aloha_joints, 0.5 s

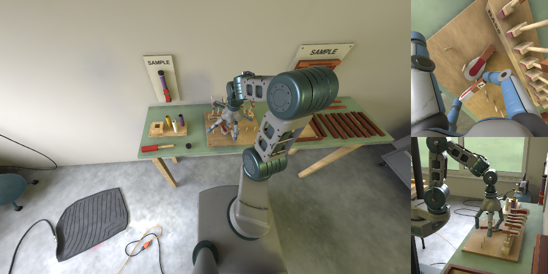R joints 16 -33 -1 131 5 47 89, 495 21 40, 5 -4 -100, 27 -96 6, 160, tips 0 -126 136, 23 0 160, 0 124 138, -74 0 161. Torso joints 519. Base. Camera 11 163 645, 57 0 -82, -1 -100 0
[0.272, -0.583, -0.017, 2.295, 0.087, 0.824, 1.548, 1.00, 0.000, -0.126, 0.136, 0.023, 0.000, 0.160, 0.000, 0.124, 0.138, -0.074, 0.000, 0.161, 0.519, 0.000, 0.000, 0.000]

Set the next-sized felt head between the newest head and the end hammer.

[0.269, -0.582, -0.046, 2.273, 0.092, 0.874, 1.541, 1.00, 0.000, -0.126, 0.136, 0.011, 0.000, 0.156, 0.000, 0.126, 0.136, -0.063, 0.000, 0.162, 0.519, 0.000, 0.000, 0.000]
